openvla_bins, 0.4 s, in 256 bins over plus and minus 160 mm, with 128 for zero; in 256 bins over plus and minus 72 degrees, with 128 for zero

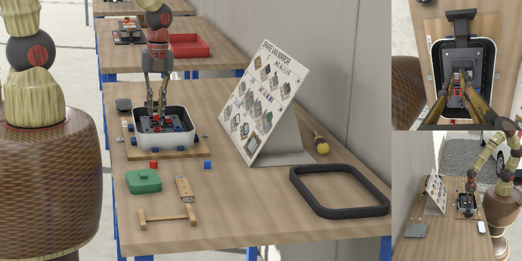R -121 -63 1904, -5 95 30, 98 0 17, 15. Base. Camera 658, 1 -94 -33

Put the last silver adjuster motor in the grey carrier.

125 136 131 128 128 127 14 128 128 128
